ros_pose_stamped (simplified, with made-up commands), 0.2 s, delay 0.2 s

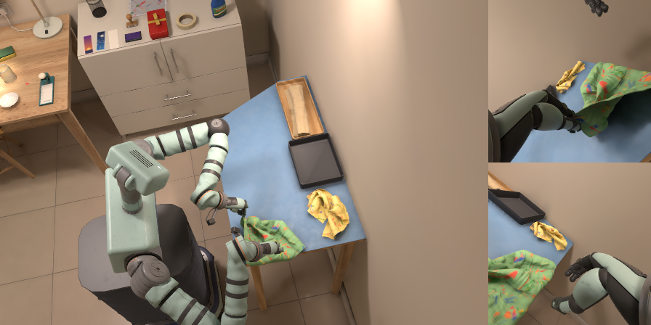R 485 -202 163, -4 17 -98, 100 0 -4, 40, tips 13 13 105, 18 66 105, 3 66 106. L 427 -2 83, 15 0 -99, -99 0 -15, 0, tips 14 -34 106, 19 -45 106, 3 -39 106. Base. Camera 431 -734 1616, 2 53 -85, 98 -19 -9
right_pose: {position: {x: 0.4855, y: -0.2016, z: 0.1628}, orientation: {x: -0.705, y: -0.704, z: -0.047, w: 0.075}}
right_gripper: {position: 0.0405}
right_thumb: {thumb_x: 0.0128, thumb_y: 0.0127, thumb_z: 0.1048}
right_index: {index_x: 0.0179, index_y: 0.0659, index_z: 0.1050}
right_middle: {middle_x: 0.0033, middle_y: 0.0656, middle_z: 0.1058}
left_pose: {position: {x: 0.4271, y: -0.0016, z: 0.0834}, orientation: {x: -0.705, y: 0.706, z: -0.052, w: 0.051}}
left_gripper: {position: 0.0000}
left_thumb: {thumb_x: 0.0142, thumb_y: -0.0345, thumb_z: 0.1059}
left_index: {index_x: 0.0192, index_y: -0.0450, index_z: 0.1064}
left_middle: {middle_x: 0.0032, middle_y: -0.0386, middle_z: 0.1057}
base: {forward: 0.0000, left: 0.0000, turn_left: 0.000}

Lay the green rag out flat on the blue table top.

right_pose: {position: {x: 0.4852, y: -0.2019, z: 0.1629}, orientation: {x: -0.705, y: -0.704, z: -0.047, w: 0.075}}
right_gripper: {position: 0.0401}
right_thumb: {thumb_x: 0.0128, thumb_y: 0.0130, thumb_z: 0.1044}
right_middle: {middle_x: 0.0033, middle_y: 0.0648, middle_z: 0.1056}
left_pose: {position: {x: 0.4375, y: 0.0166, z: 0.1131}, orientation: {x: -0.705, y: 0.705, z: -0.052, w: 0.051}}
left_thumb: {thumb_x: 0.0136, thumb_y: -0.0498, thumb_z: 0.1011}
left_index: {index_x: 0.0171, index_y: -0.0339, index_z: 0.1023}
left_middle: {middle_x: 0.0038, middle_y: -0.0343, middle_z: 0.1033}
base: {forward: -0.0001, left: -0.0001, turn_left: 0.000}
